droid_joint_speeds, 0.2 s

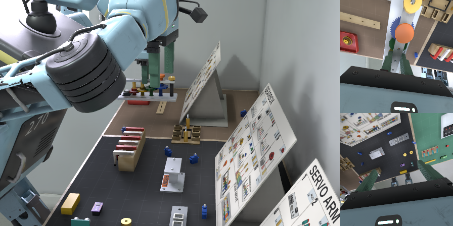R joints 133 15 -67 94 -72 115 -94, 430 -41 372, 0 0 -100, 0 -100 0, 110. L joints 63 139 -64 125 116 -57 -4, 198 575 176, -1 0 -100, 14 -99 0, 21. Torso joints 392. Base. Camera 650 -871 600, -22 91 -35, 97 24 0

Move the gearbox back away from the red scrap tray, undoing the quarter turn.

[0.01, -0.01, 0.00, -0.01, 0.00, 0.00, 0.00, 0.00, 0.37, -0.14, -0.07, -0.02, -0.22, -0.30, 0.14, 0.90, -0.003, 0.000, 0.000, 0.00]
